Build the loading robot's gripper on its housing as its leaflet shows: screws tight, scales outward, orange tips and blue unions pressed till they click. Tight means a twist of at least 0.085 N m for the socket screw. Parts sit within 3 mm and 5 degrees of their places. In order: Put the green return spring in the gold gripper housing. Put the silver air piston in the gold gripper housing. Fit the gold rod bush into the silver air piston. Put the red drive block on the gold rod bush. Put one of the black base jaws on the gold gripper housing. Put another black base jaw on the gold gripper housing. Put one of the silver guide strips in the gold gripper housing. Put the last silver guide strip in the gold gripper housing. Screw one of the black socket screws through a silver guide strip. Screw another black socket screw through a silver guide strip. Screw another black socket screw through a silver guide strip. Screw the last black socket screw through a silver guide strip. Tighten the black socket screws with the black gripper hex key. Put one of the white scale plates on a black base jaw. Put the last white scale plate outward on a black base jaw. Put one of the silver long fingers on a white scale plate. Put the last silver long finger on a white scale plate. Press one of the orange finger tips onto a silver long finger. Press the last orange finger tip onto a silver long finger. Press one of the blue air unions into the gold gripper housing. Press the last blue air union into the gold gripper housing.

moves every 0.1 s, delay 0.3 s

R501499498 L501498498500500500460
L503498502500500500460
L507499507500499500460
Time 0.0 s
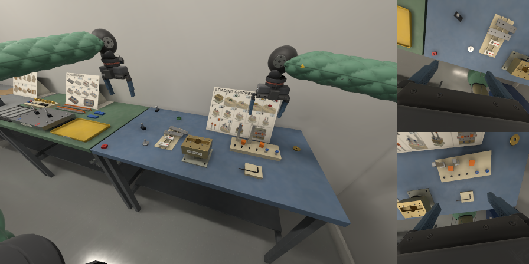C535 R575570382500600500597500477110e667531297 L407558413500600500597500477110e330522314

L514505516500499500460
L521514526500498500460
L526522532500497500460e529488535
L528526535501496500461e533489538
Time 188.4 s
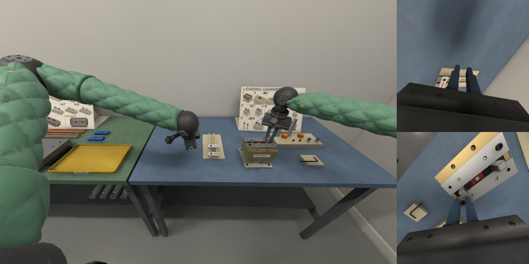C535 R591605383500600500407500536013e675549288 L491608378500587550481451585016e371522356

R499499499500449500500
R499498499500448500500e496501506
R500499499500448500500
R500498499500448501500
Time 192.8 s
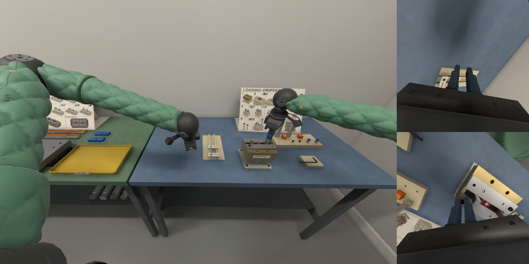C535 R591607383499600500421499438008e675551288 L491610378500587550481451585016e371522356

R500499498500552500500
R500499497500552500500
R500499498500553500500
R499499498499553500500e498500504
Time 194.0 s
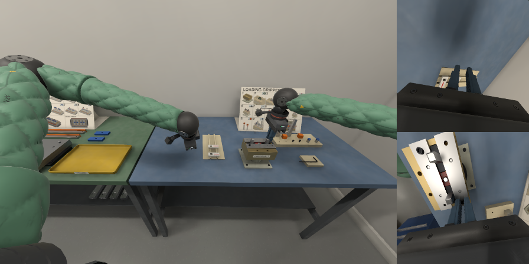C535 R591606383500600501515499599008e675550288 L491609378500587550481451585016e371523356

R499498499500502500500
hold
hold
R499498499500499500510
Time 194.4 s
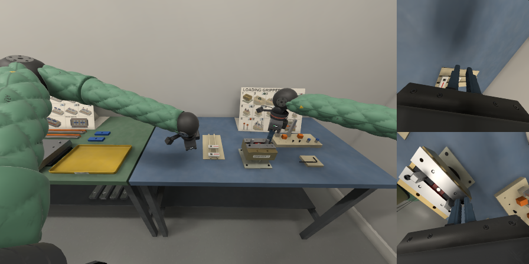C535 R591607383500600500549499587008e675550288 L491610378500587550481451585016e371523356

R499498499500499500505
hold
hold
R500499499500497500500
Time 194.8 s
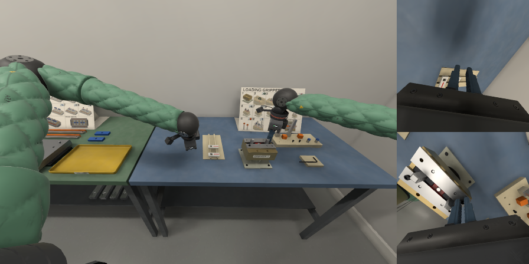C535 R591606383500600500549499587008e675550288 L491610378500587550481451585016e371523356

R500499499500478500500e497499504
R500498499500458500500
R499497499500450500500
R499497499500449500500
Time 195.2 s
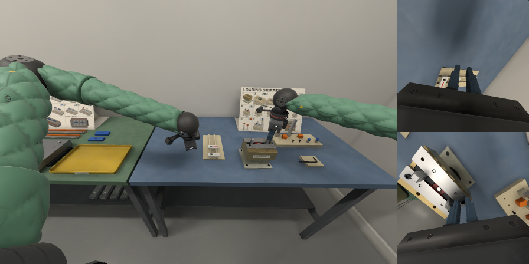C535 R591606383500600500543500590013e675550288 L491609378500587550481451585016e371522356

R500499499499447500500e498503504
R500499499499447500500
R499499499500448500500
R499499499500449500500e498502504
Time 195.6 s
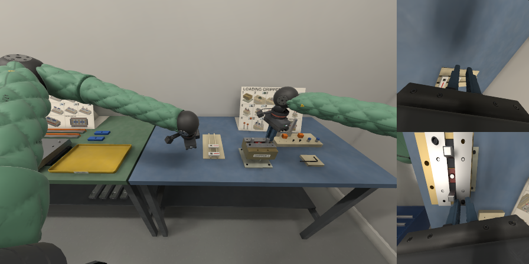C535 R591605383500600500470500595013e675549288 L491608378500587550481451585016e371522356

R499499499500448500500
R499498499500448500500
R500499498500449501500
R500498499500448501500e498501503
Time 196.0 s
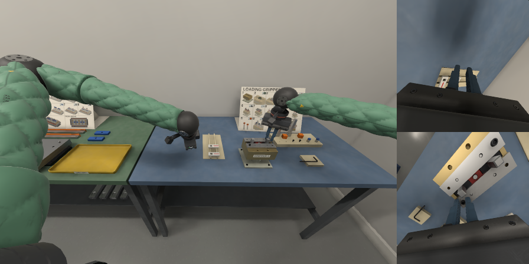C535 R591606383500600500410500544013e675550288 L491609378500587550481451585016e371523356

R500498499500448500500
R499497499500449500500
R499499499500448500500
R500499499500447500500e498503504
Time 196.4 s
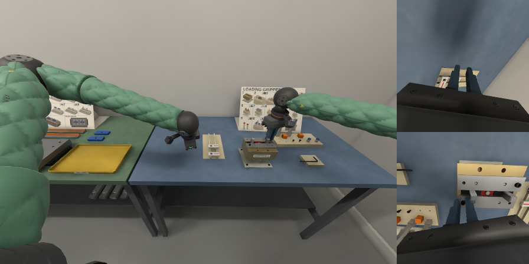C535 R591605383499600500406499467013e675549288 L491608378500587550482451585016e371522356

R500498499500448500500
R499498499500448500500
R499500499500449500500e497504505
R500499499500449500500
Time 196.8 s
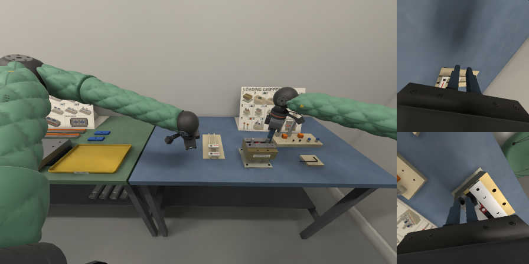C535 R591606383500600500458500409013e675551288 L491609378500587550481451585016e371523356

R500498499500448500500
R500499499499449500500e497503505
R499499499499448500500
R499498499500448500500e496501506
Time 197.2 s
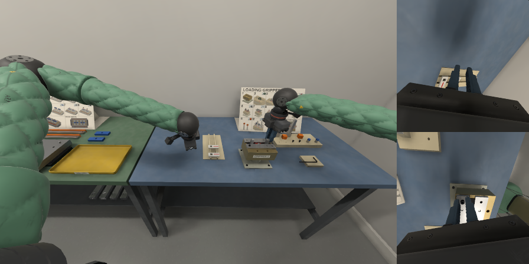C535 R591606383500600500535500406013e675552288 L491610378500587550481451585016e371523356

R500498499500448500500
R500498499500448500500
R499499499500449500500
R500498499500452500500e497501505 Le502503502
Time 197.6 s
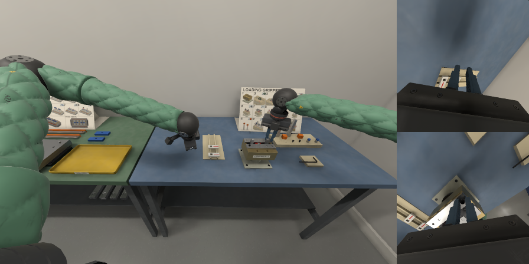C535 R591606383500600500592500460013e675552288 L491610378500587550481451585016e371523356

R500498499500471500500
R499498499500490500500
R499499499
hold
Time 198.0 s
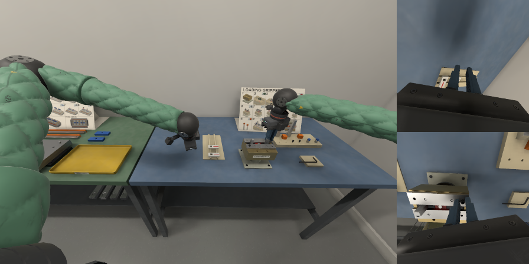C535 R591606383500600500595500531013e675553288 L491610378500587550481451585016e371523356

R500499499500500500487
hold
hold
hold
hold
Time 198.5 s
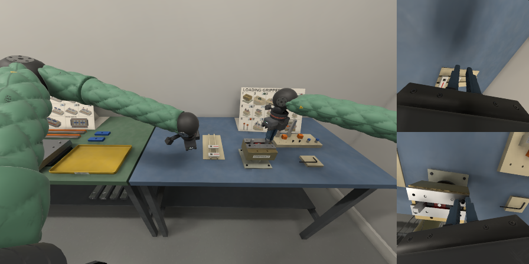C535 R591607383500600500594500535013e675552288 L491610378500587550481451585016e371523356

hold
R499498499500504500500
R499498499500522500500
R499498499500542500500
R500498499500550500500e496500506
R500498499500551500500
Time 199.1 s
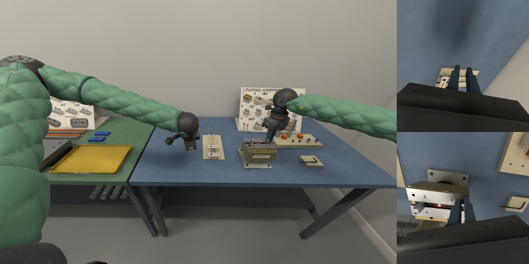C535 R591607383500600500595500532008e675552288 L491610378500587550481451585016e371523356

R500498499501552499500
R500498499501552499500e497501505 Le502503501
R500498499500551500500
R500498499500552500500
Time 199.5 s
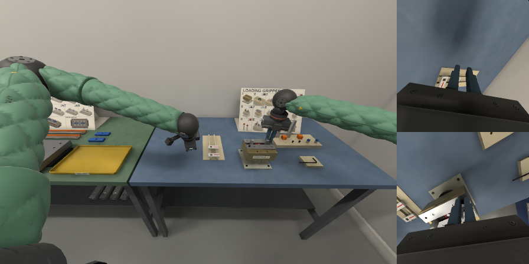C535 R591608383500600499593500464008e675553288 L491611378500587550481451585016e371523357

R500498499500552500500e497501505
R500498499500551500500 Le502504502
R501498498501551499500e498499503
R500498498500552499500
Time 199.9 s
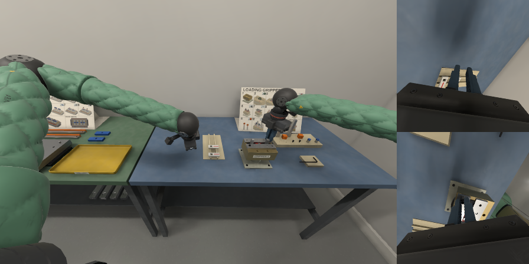C535 R591607383500600499538499407008e675552288 L491610378500587550481451585016e371522356

R500498498500552500500
R500498498500551500500e497501505
R500498498500553500500 Le503504503
R500498498500552500500e497499504
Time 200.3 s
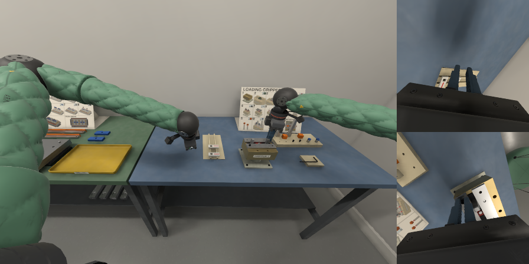C535 R591606383500600500460500408008e675551288 L491609378501587550481451585016e371522356

R500498498500552500500 Le501503501
R500498498499551499500
R500498497499552500500
R500498498500551500500
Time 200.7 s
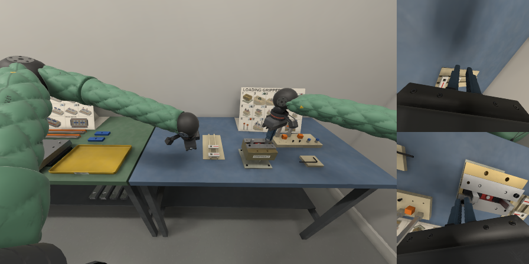C535 R591606383499600500407499464008e675550288 L491609378500587550482451585016e371523356

R500498498500552500500
R499498498500551500500
R499498498500552500500e496500506
R499498498500553500500
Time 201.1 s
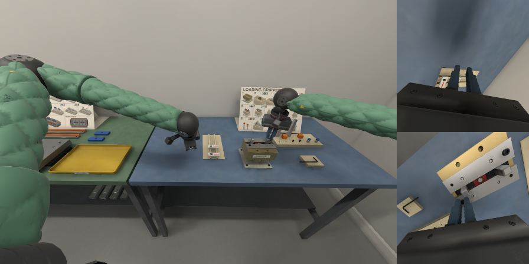C535 R591606383499600500409499542008e675550288 L491609378500587550481451585016e371522356

R499498498500552500500
R499498498499551500500e497499505
R499498498500552500500
R499498498500549500500
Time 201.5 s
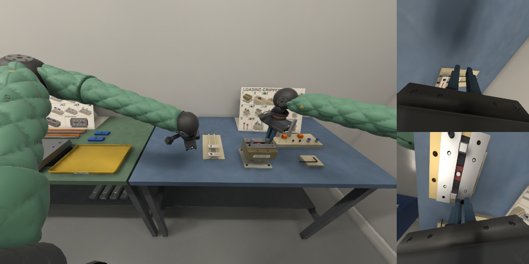C535 R591606383500600501457499590008e675550288 L491609378500587550481451585016e371522356

R499498498500530500500
R499498499500510500500
hold
hold
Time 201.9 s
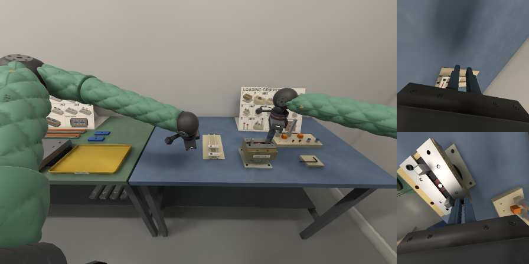C535 R591606383500600501542499591008e675549288 L491609378500587550481451585016e371522356

R499498499500500500510
R499498499500500500505
hold
hold
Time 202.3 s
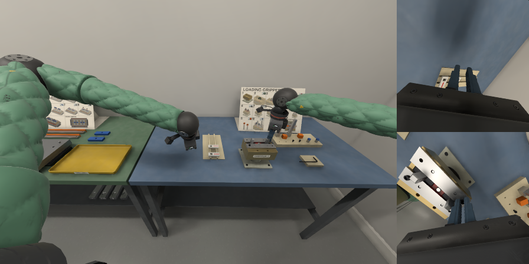C535 R591606383500600500550499587008e675549288 L491609378500587550481451585016e371522356

hold
hold
hold
hold
R500498499500496500500
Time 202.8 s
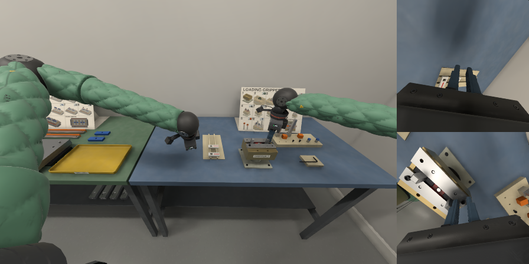C535 R591606383500600500550499587017e675549288 L491609378500587550481451585016e371522356

R500498499500478500500
R499498499500458500500
R499499498500450500500e496502506
R500499499500448500500
